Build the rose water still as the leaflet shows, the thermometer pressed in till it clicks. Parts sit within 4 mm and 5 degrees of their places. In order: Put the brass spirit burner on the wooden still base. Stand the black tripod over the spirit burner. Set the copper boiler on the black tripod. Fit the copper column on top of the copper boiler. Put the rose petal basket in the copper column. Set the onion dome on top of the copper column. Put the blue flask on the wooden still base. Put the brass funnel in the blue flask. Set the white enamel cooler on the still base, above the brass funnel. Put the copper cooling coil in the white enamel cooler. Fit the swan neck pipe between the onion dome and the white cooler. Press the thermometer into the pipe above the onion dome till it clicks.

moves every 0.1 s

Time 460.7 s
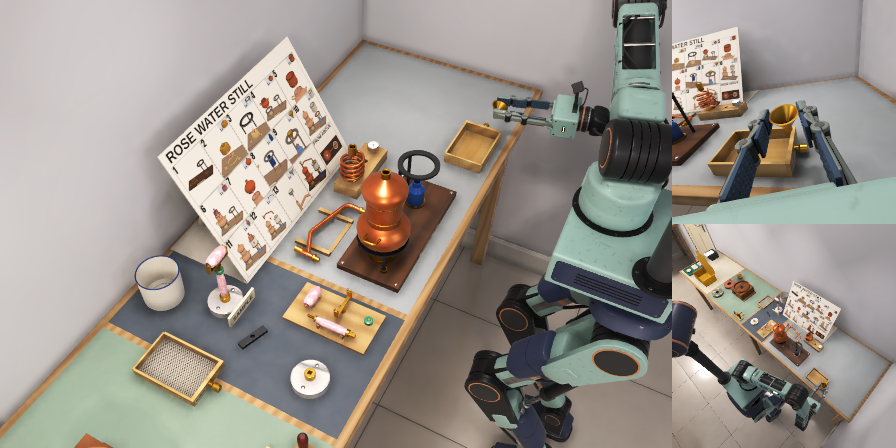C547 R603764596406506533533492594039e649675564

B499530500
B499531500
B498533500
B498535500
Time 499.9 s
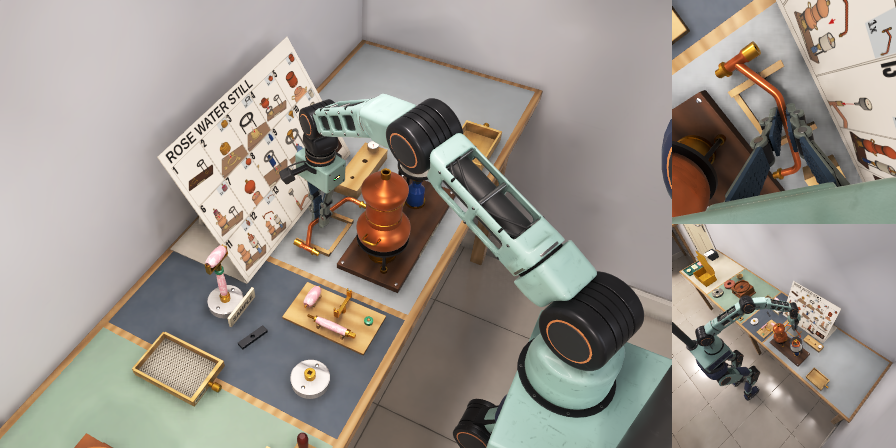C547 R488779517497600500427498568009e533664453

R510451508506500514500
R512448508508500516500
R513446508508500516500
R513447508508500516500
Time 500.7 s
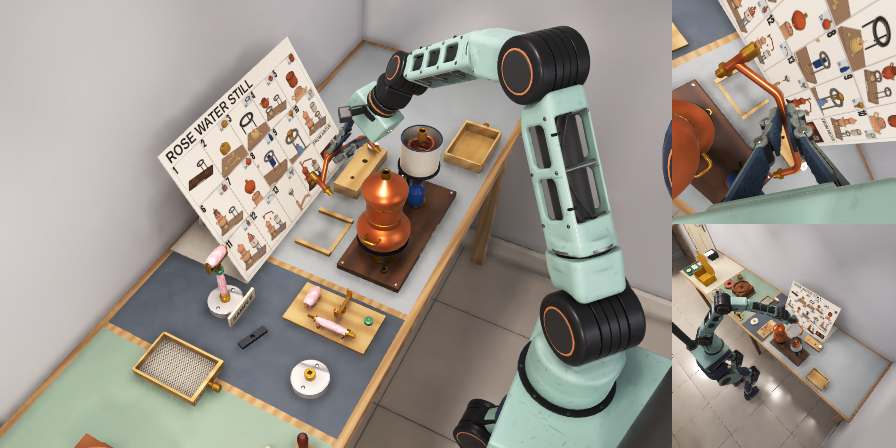C547 R500733524451584524440448561009e570627443

R520451504508500517500
R521454502508499517500e554488487
R523458501508499517500
R526463499509499517500
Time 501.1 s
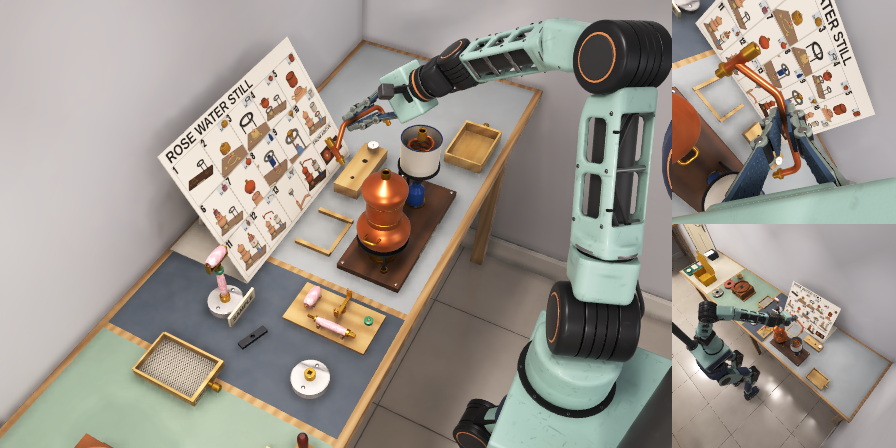C547 R509713525433566534456428553009e592621436

R527470496509499517500
R528477494509500518500
R530484492509500518500
R531492489509499517500
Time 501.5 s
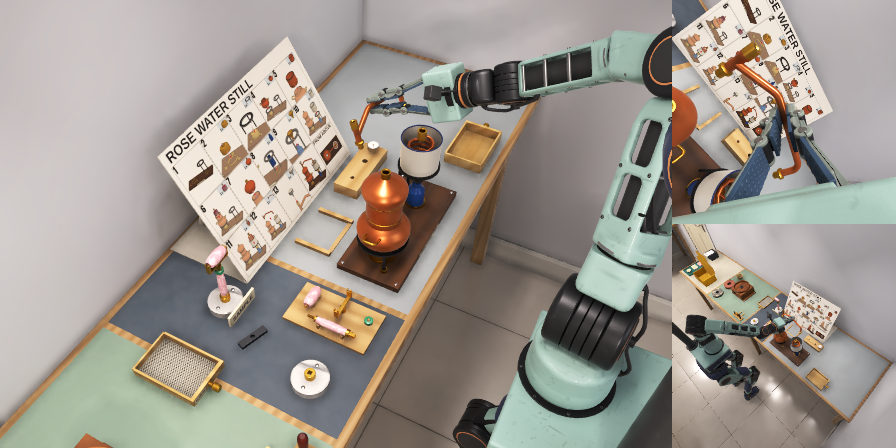C547 R521703521419542541476413542009e613622431

R531501486509499517500
R529508486508500515500e544526507
R524513487507500512500
R516515490505500508500
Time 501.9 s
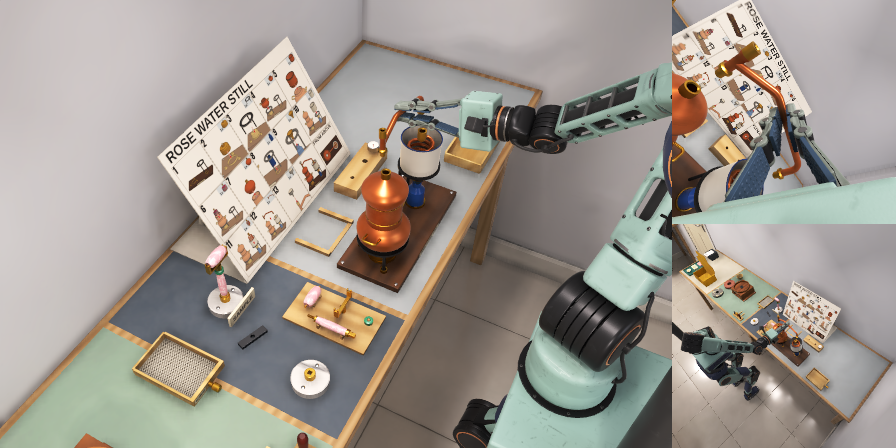C547 R532704516413520545494405532009e631632433

R508515495502500505500
R503510498
R500505499
hold
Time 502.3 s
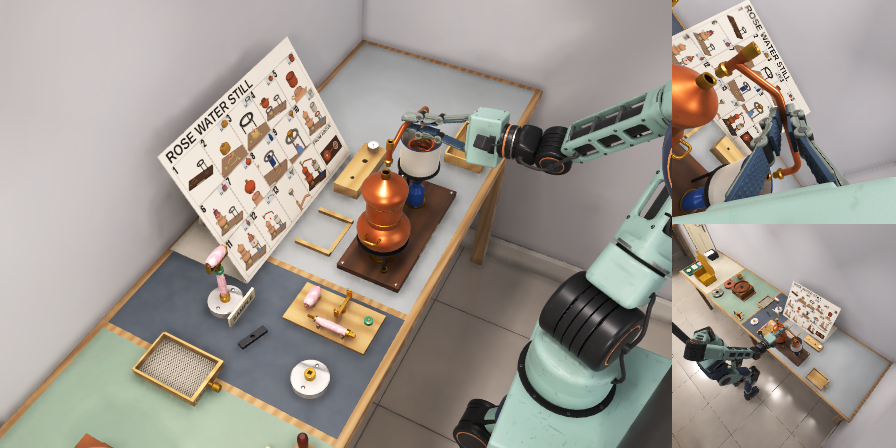C547 R535709514412513545501404529009e636637436

R500500500
hold
R500500500
R499502500500500499500
R498504500501499498500
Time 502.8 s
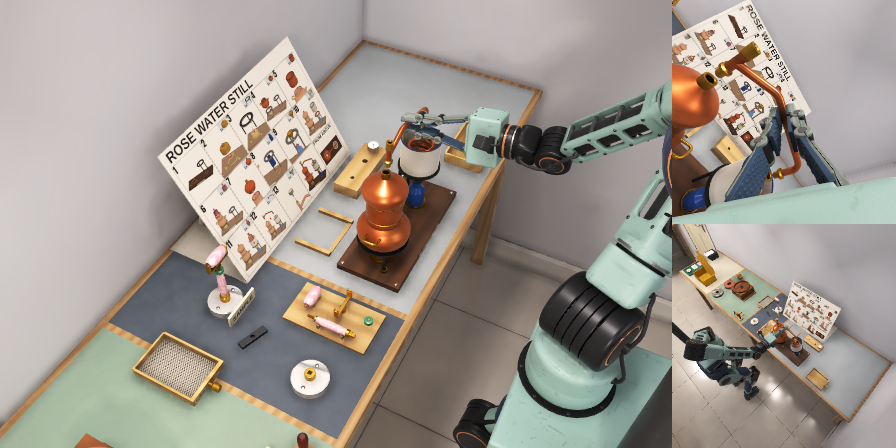C547 R535710514412514545500404529009e635637436

R498505500
R499506501500500499500
R499506500
R499505500500500499500
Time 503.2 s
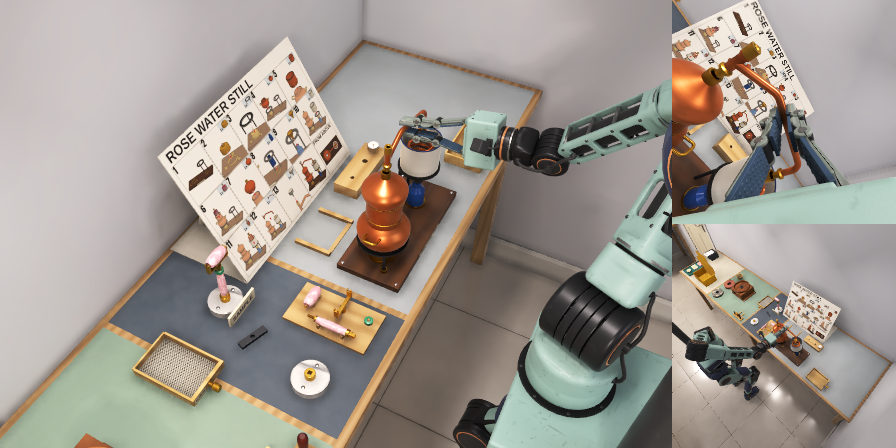C547 R534712514412515544498404528009e635638438

R500505500
R500505500
R500506500
R500505500
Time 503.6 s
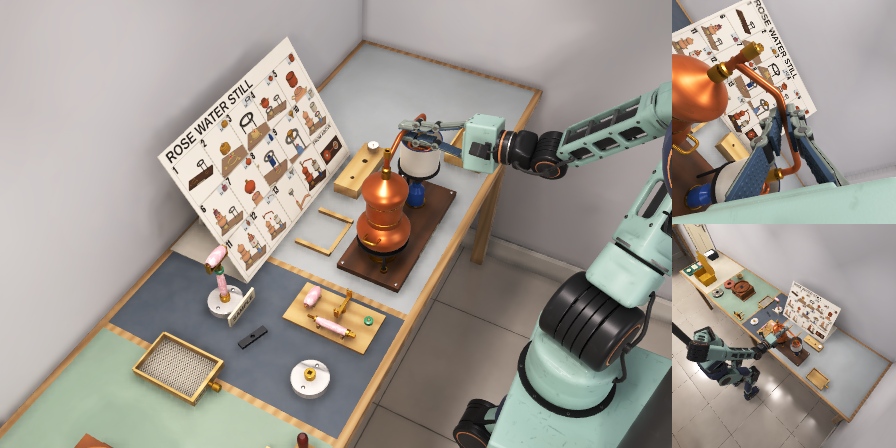C547 R534715514412516544497404528009e636639439

R500504500
hold
hold
R500502500500500500540
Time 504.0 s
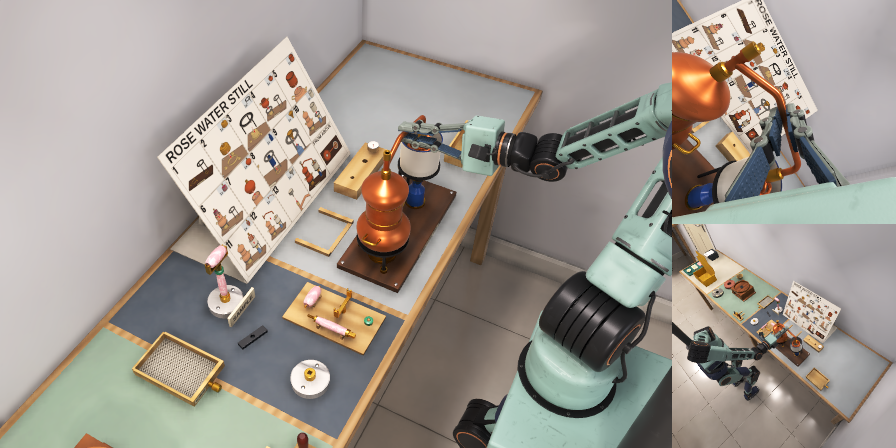C547 R534715514412515544497404528009e636640439

R500502500500500500540
R500501500500500500540
R500499500500500500532
hold
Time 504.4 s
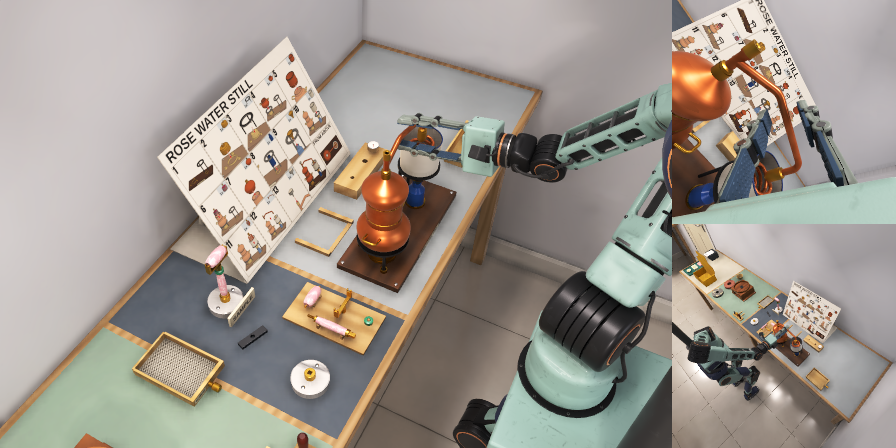C547 R534716514412515544497404528049e636640440

hold
R501500500
R505499498
R509498495
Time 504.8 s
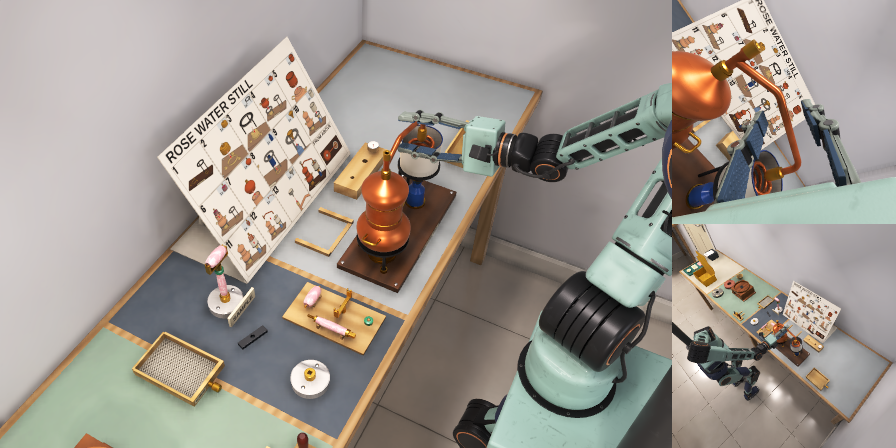C547 R535716514412516544497404528054e636640439

R514497493
R517498492499500500500e506494486
R515498493496501500500e503492486
R509498495493502499500e497488488
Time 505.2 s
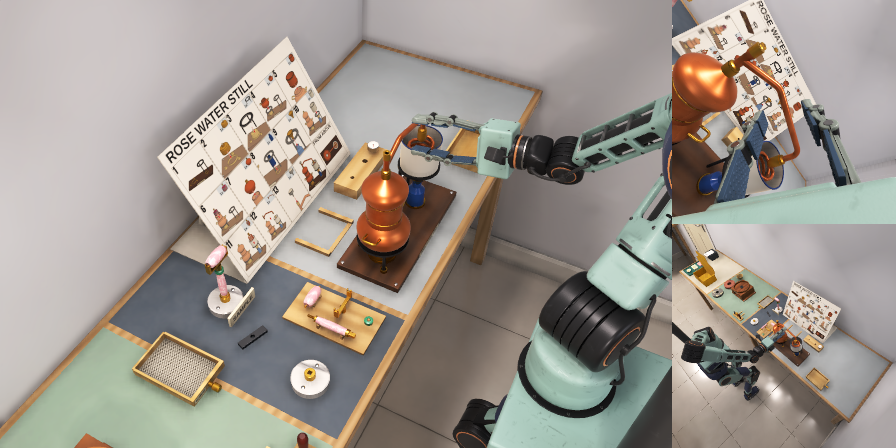C547 R542715510412517545497405531054e638637434

R506499497489502499500e491484488
R506499498486503499500e487483488
R505500498484503499500
R502500498484503499500
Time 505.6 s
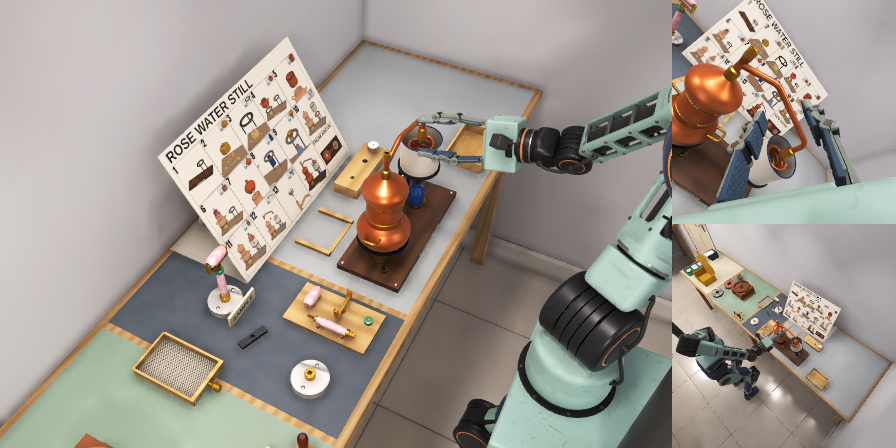C547 R544714509414525545498411546054e633630428

R501500499485503499500
R501500499488503499500
R502500500492502499500
R501500500496501499500
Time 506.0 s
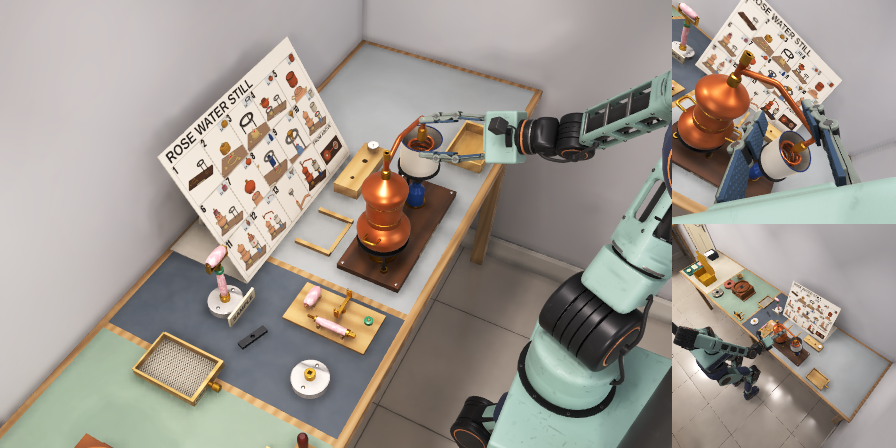C547 R544715509416535542499422563054e627625426

R500500500498500500500
hold
hold
R500500500
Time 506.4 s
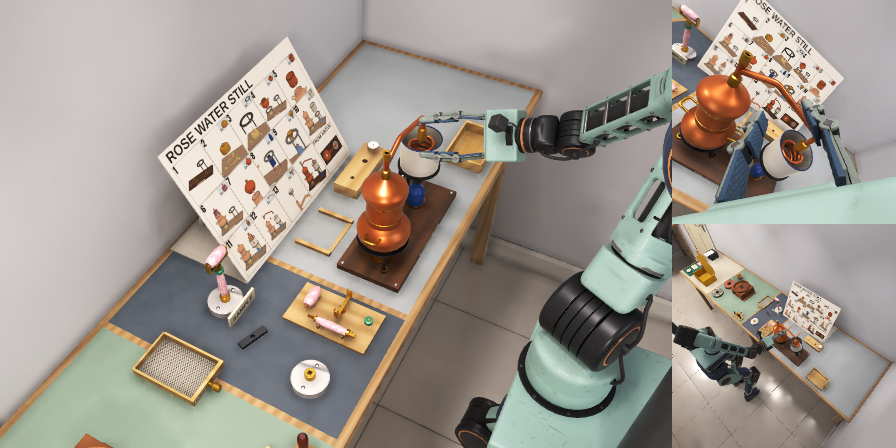C547 R545715509417537541499424565054e626624425

B498496500
B495490500
B491483500
B488477500
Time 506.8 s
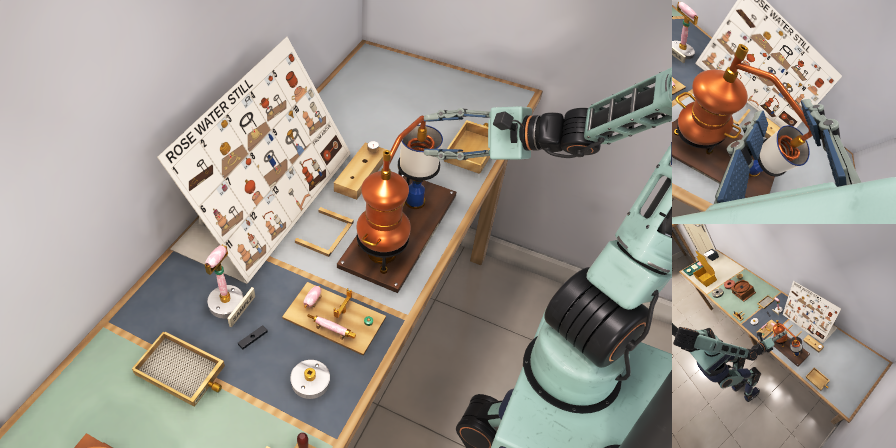C547 R548715511417537541499424565054e630624428

B485472500
B483469500
B481467500
B481466500
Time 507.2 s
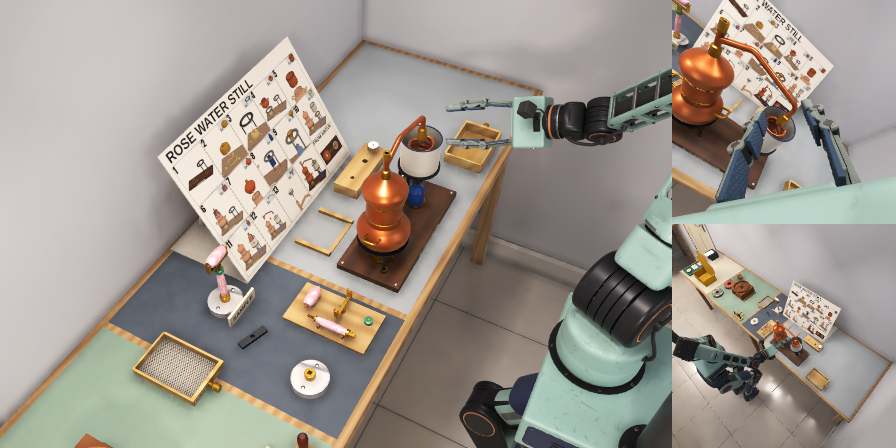C547 R561715519417537541499424565054e642624436

B483467500
B485470500
B486475500
B489480500
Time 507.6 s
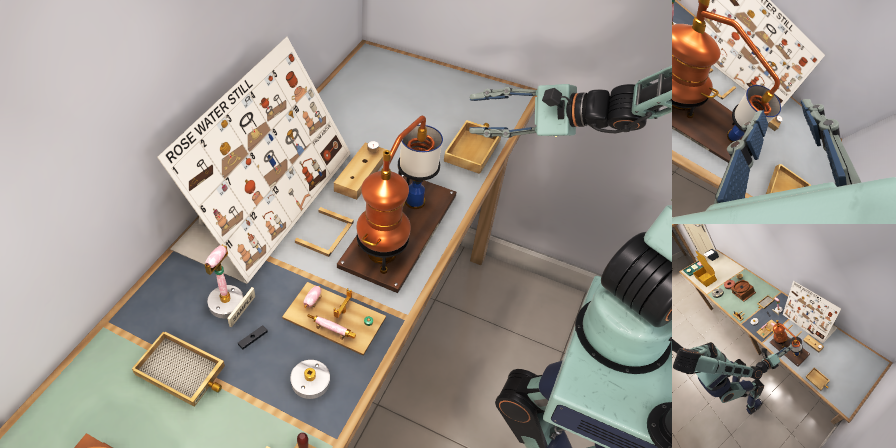C547 R572715527417537541499424565054e655624444

B493486500
B496493500
hold
hold
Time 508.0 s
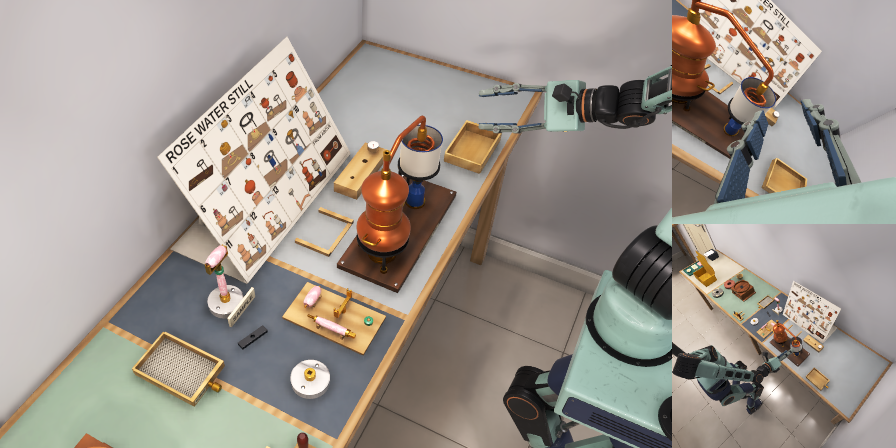C547 R577715530417537541499424565054e658624447

hold
hold
hold
R498501504498501500500
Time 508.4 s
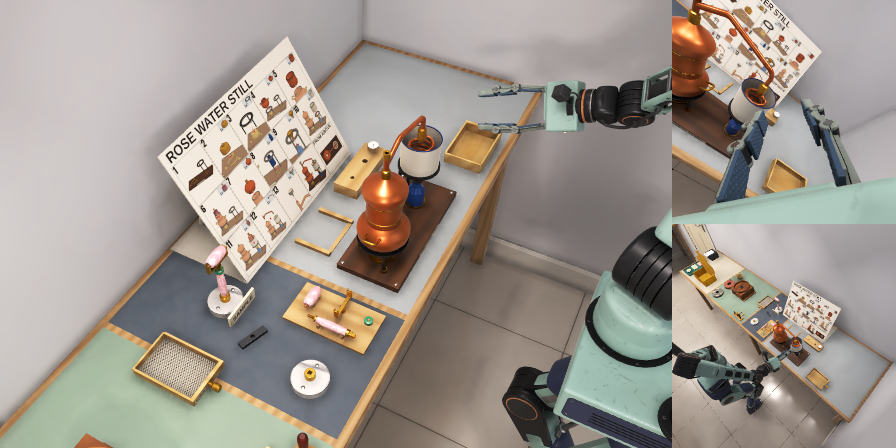C547 R577715530417537541499424565054e658624447

R495502510497502499500
R490504519494503499500
R486506527491505498500
R482510535487507497500
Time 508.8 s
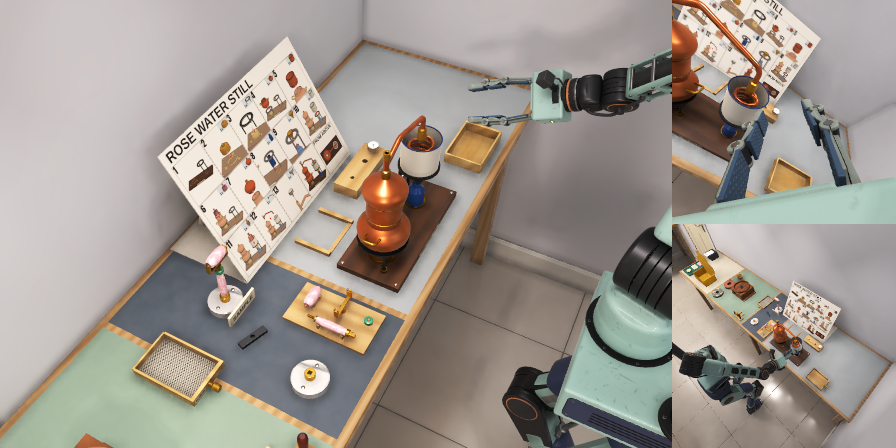C547 R572717539420543541501432573054e655626452

R478513539486508497500
R475516541485509497500
R474520538485510497500
R473523534485511496500
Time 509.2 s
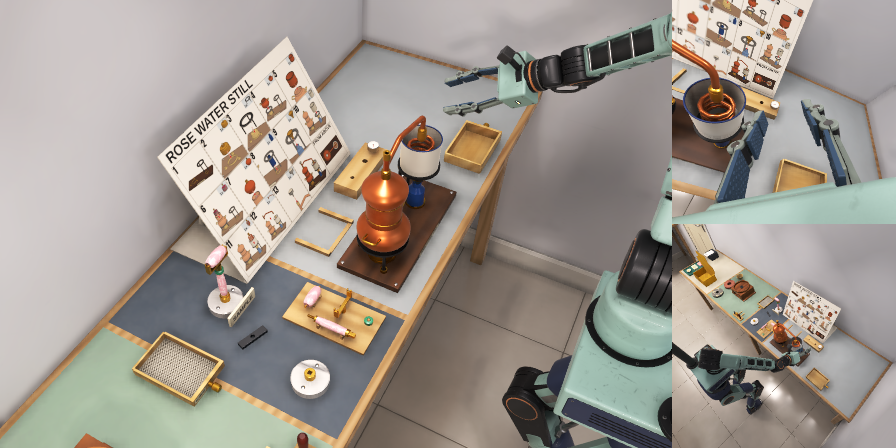C547 R561724556427555540509450586054e644630465

R472525530486511496500
R471527526486511496500
R471529522486511496500
R471529517486512496500
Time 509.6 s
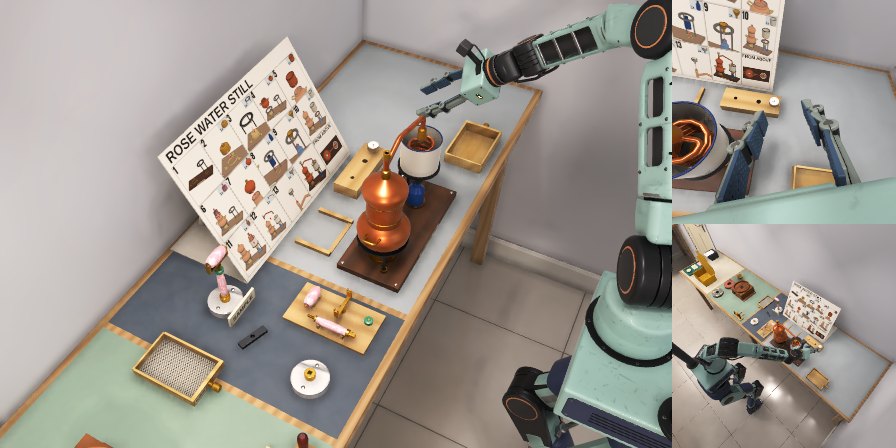C547 R549736567436567537521469593054e624636476

R472530514487512496500
R471531512487512496500
R471532510487512496500
R472531508487511496500
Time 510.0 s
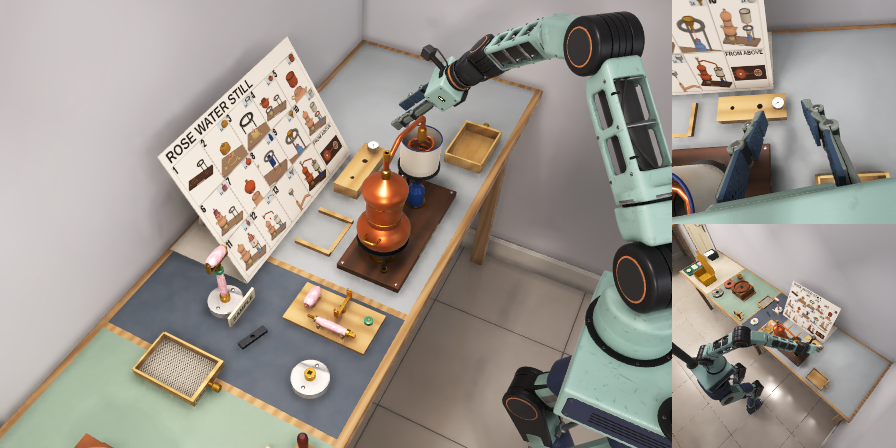C547 R538748572445577533534484593054e602645481

R473530507487511497500
R475528505489510497500
R479525503491508497500
R486518502495505498500
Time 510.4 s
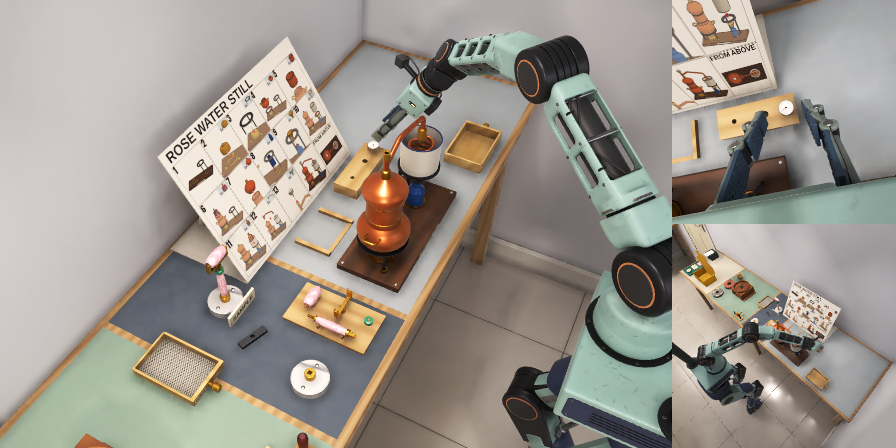C547 R527761575453585526547499588054e585658484

R493513502498503500500
R498506502
hold
hold
hold
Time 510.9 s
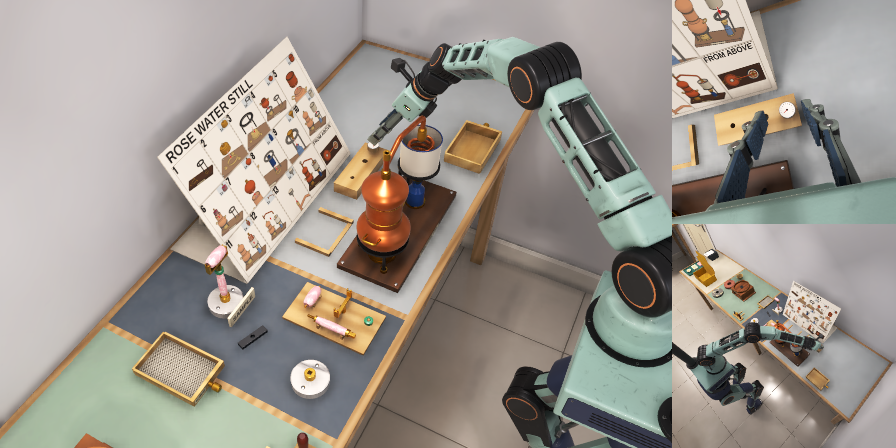C547 R526763575453585526548500587054e583662485

R499504501
R497509502
R495516504500500499500
R494521505
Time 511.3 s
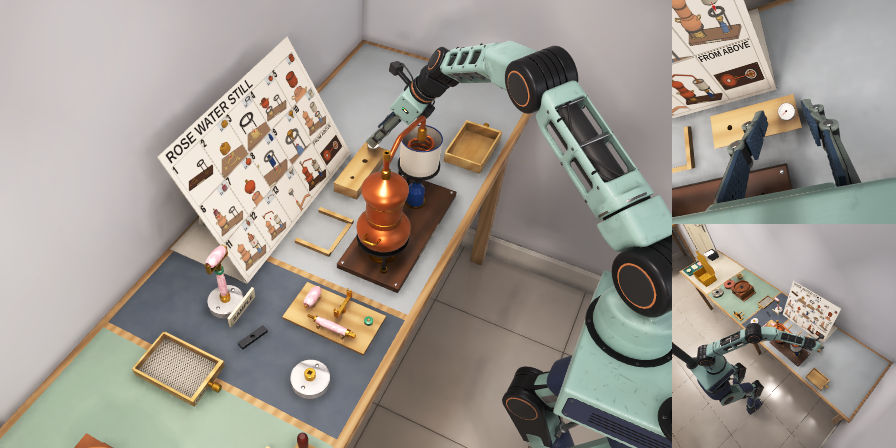C547 R525767576454585526548500587054e582665486

R493520504
R493517503
R495511503
R497509502
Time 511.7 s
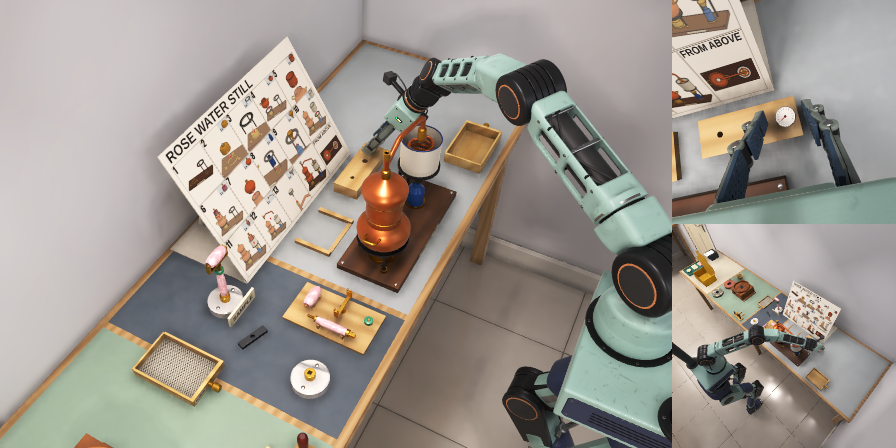C547 R522774578454585526548500588054e581673488

hold
R499502500
hold
hold
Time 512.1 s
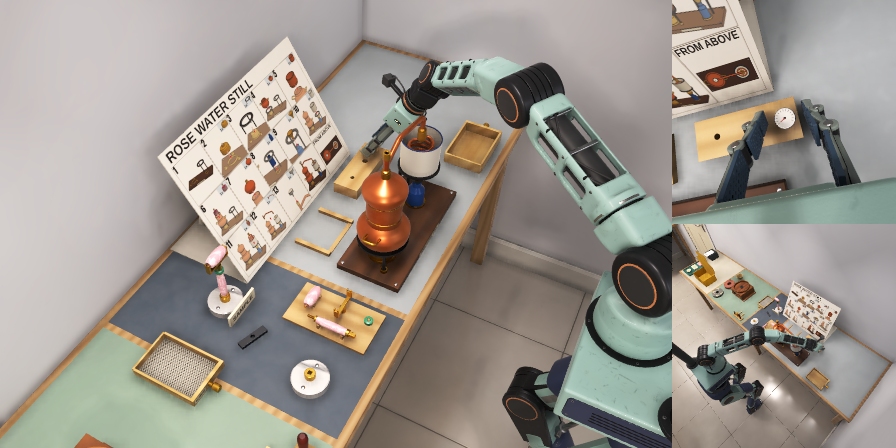C547 R521775578454585526548500587054e580674488

R500500500500500500466
hold
hold
hold
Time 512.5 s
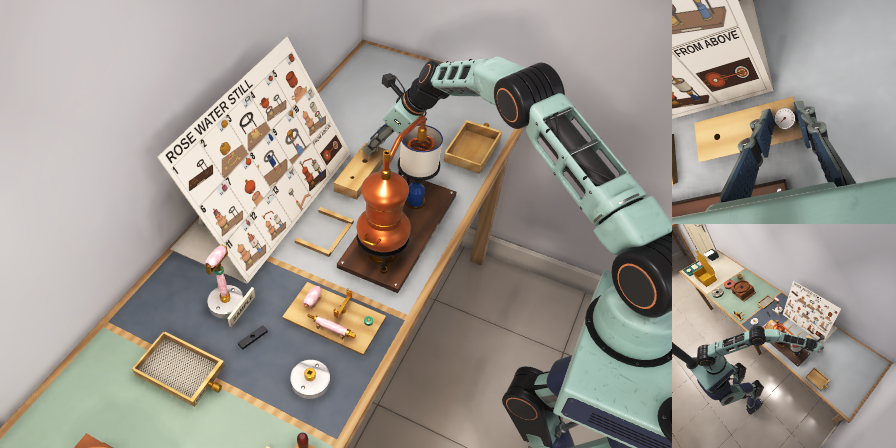C547 R521775578454585526548500587029e580674488

hold
hold
R500499500
R500494500
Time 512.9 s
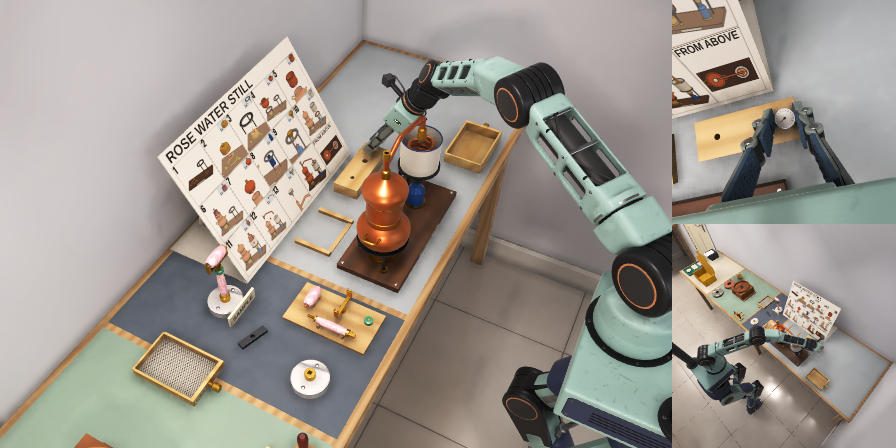C547 R521775578454585526549500587029e580674488

R500489500
R500483500
R500479499
R501470496
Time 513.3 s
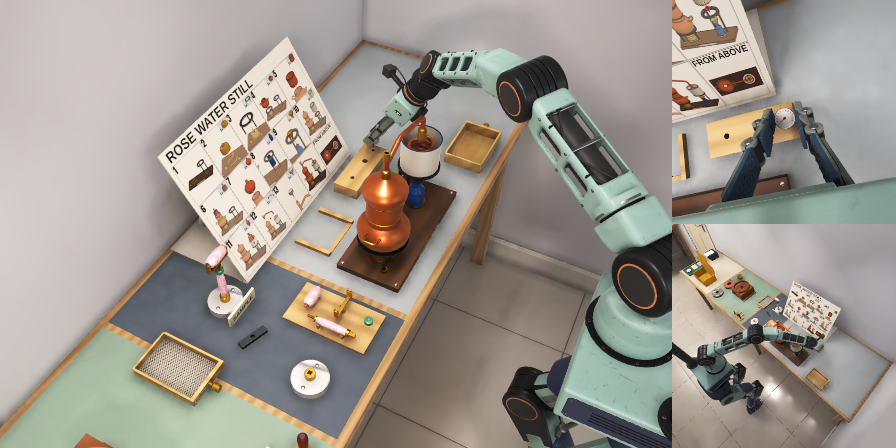C547 R522767578454585526549500587029e580669486

R500463493
R500457486
R500456478
R499454473
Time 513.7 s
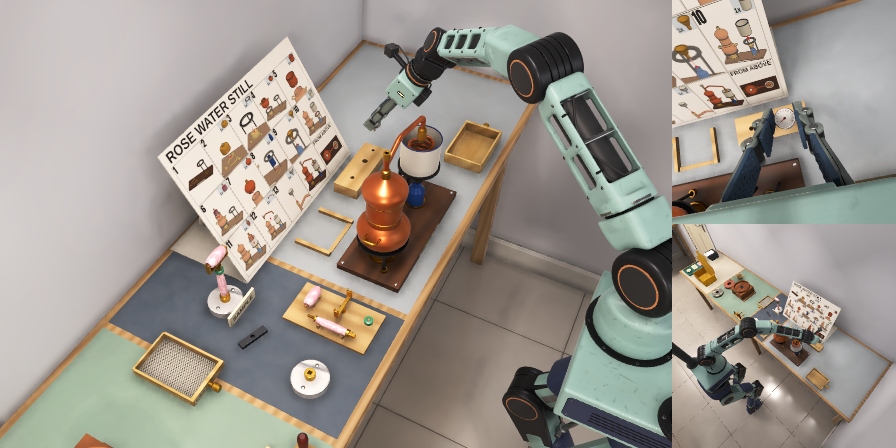C547 R522749570454585527549499587029e581654479

R499455472
R498455472
R499455472
R499456470
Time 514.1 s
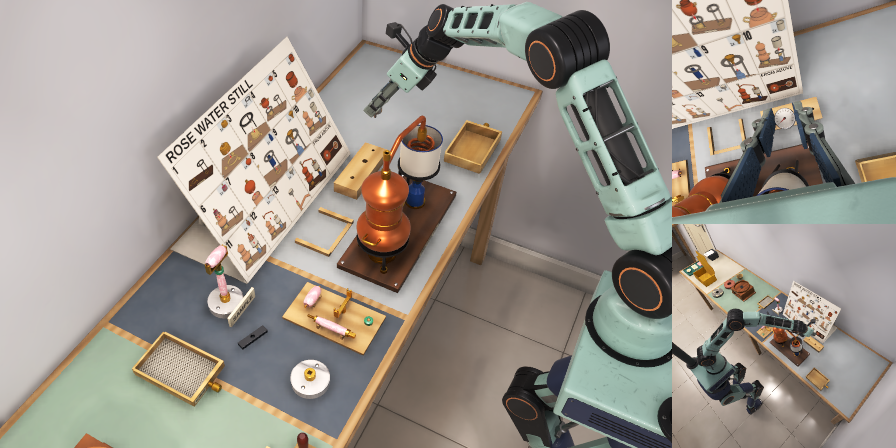C547 R521731560454585527549499587029e583637466

R500459467
R500462463
R501465460
R501470458
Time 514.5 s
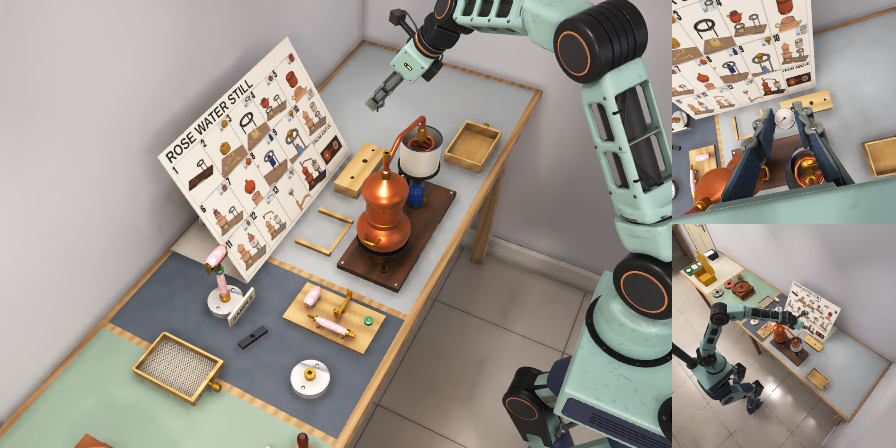C547 R521715544454585527549499587029e587624451

R501473455
R502475453
R502477452
R501480450
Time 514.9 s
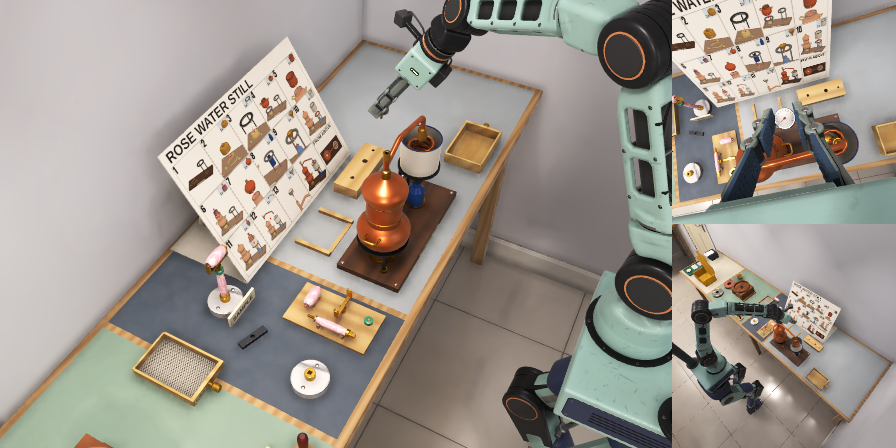C547 R522703521454585527549499587029e595614434

R501483450
R502486451
R502489456
R501493463499500500500
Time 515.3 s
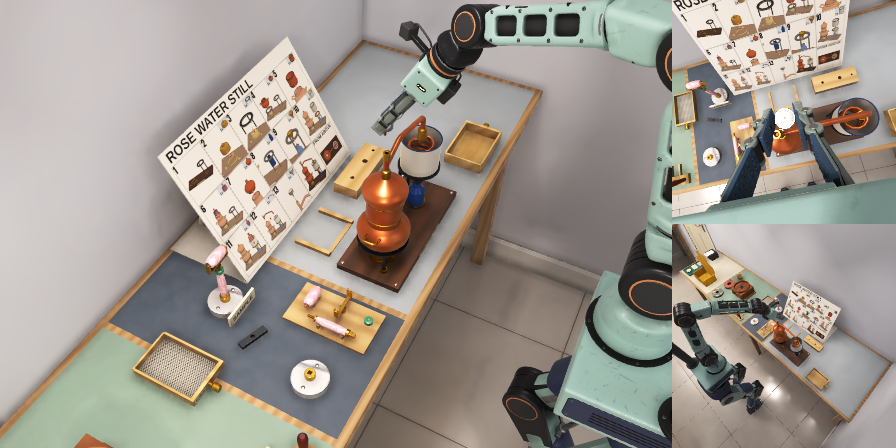C547 R522697501454585527548499587029e607609421

R501497473
R500502484
R500505494
R499504499
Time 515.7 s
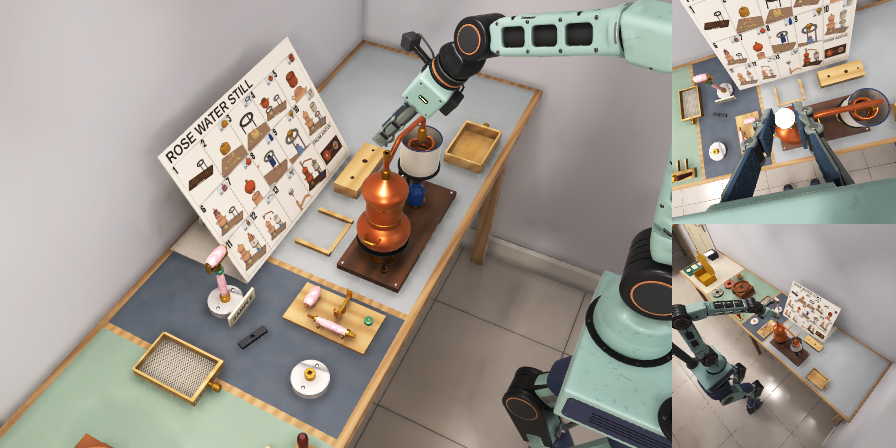C547 R523698495454585526548500587029e611608418

hold
hold
hold
R501502500
R501504500
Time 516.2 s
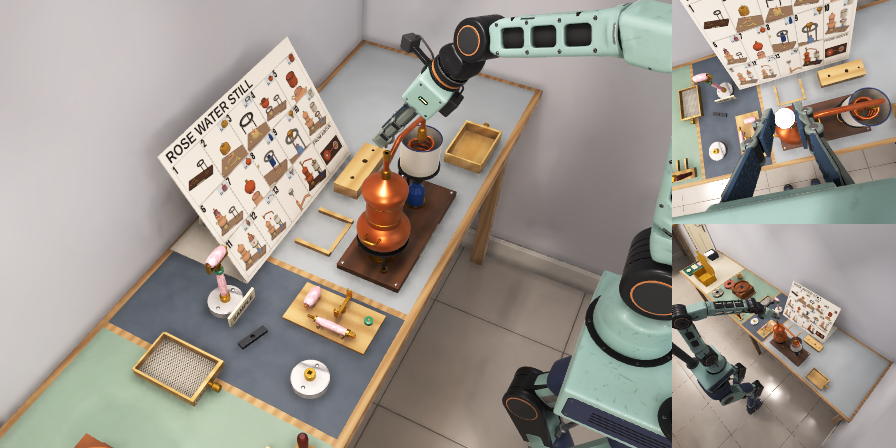C547 R523699495454585526548500587029e611608418

R501505500500500499500
R501505500
R501505500
R501506500
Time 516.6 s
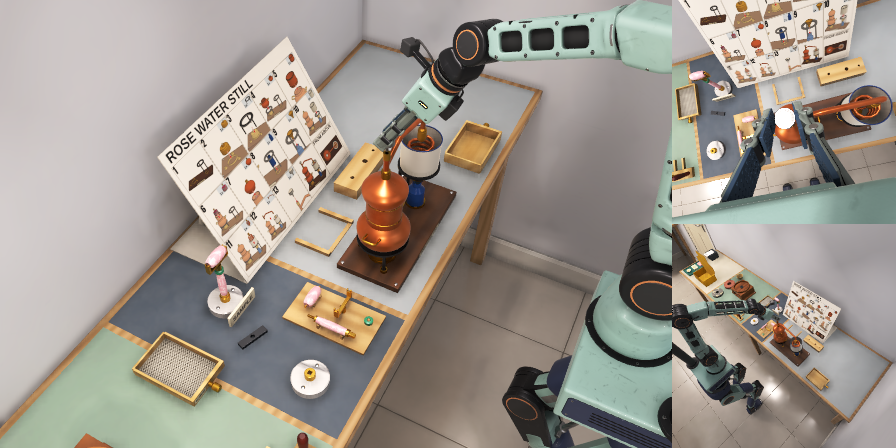C547 R523701495455585526548499587029e611608418

R501506501
R500506501
R500506500
R500506499
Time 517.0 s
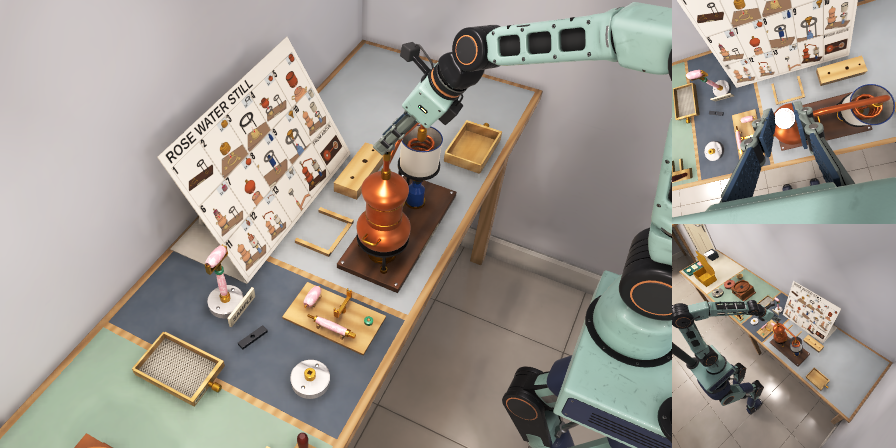C547 R523703495455585526548499587029e610608419

R500506499
R500506500500499499500
R500507500
R500507500
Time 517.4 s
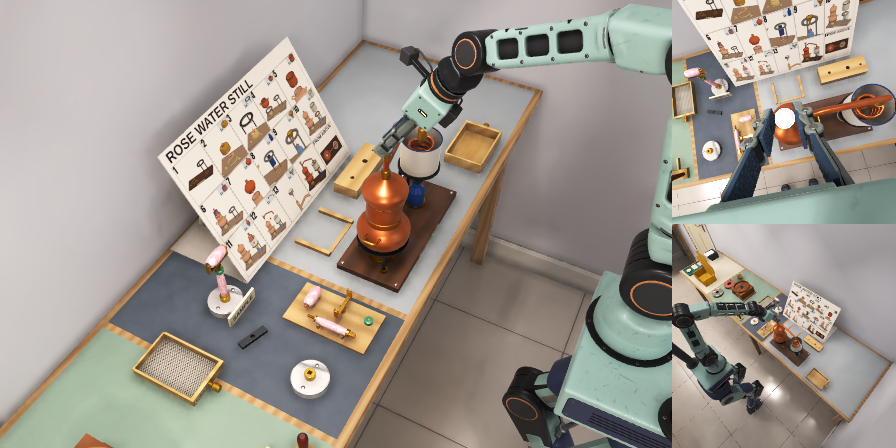C547 R523705495455585526548499588029e609608419

R500507500
R500506500
hold
hold
R500504500500500499536
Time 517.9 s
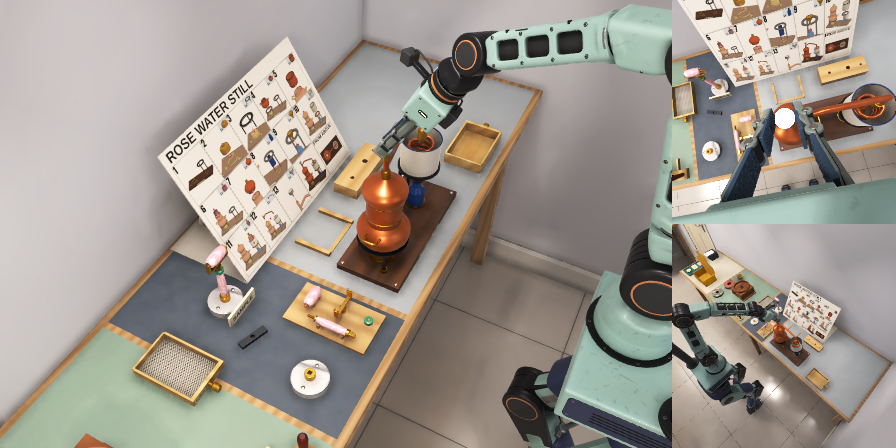C547 R523705495454585526548499588029e609608419

R500502500
R501496500
R503489498
R505481497
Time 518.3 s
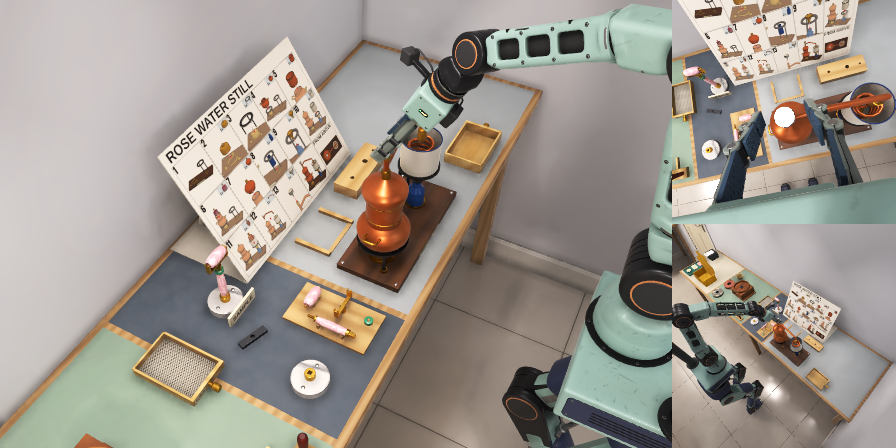C547 R524704495455586526548498588065e610608419

R506474497
R508467495
R510464494499500500500
R509466495
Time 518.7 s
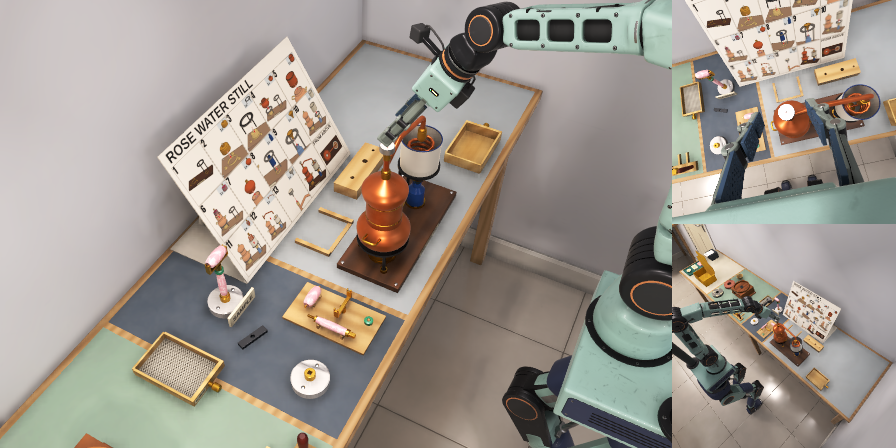C547 R526693493455585526548498588065e617607415

R507471496
R505479497500500500500
R504487498
R502494500
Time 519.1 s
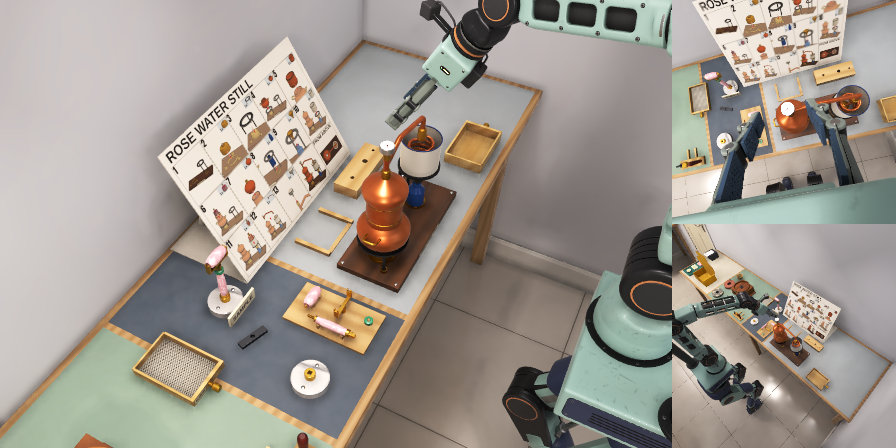C547 R529682491455585526548499588065e622607412

hold
hold
hold
hold
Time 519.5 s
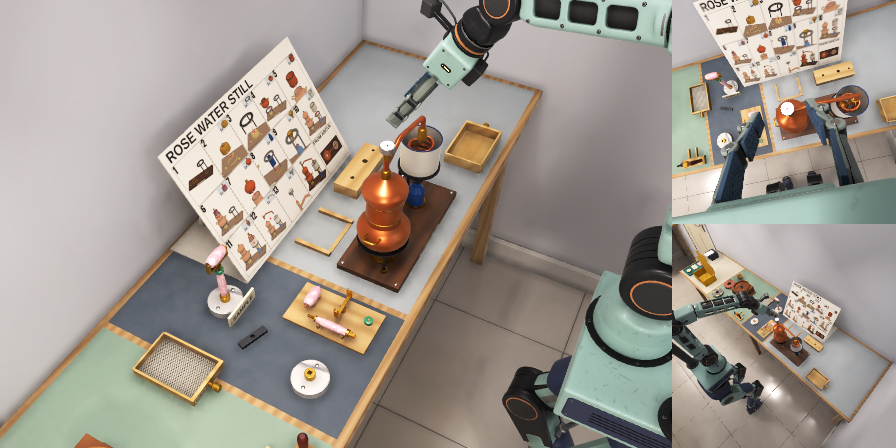C547 R530681492455585526548499588065e622607412

hold
hold
hold
hold
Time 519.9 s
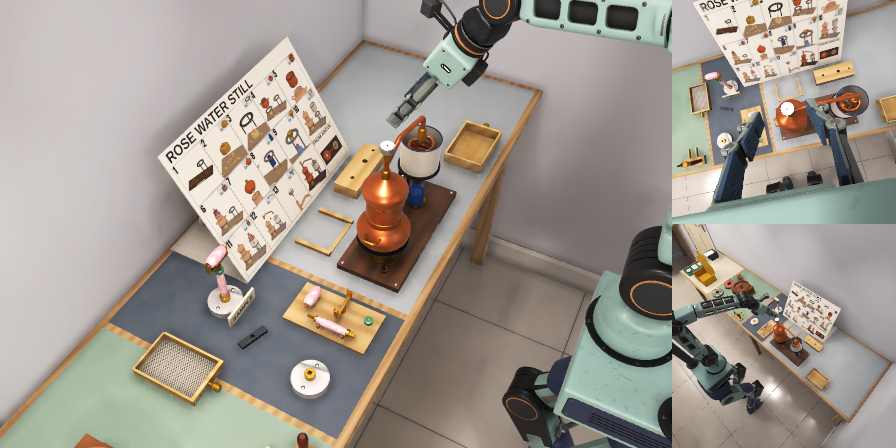C547 R530681492455585526548499588065e622607412

done
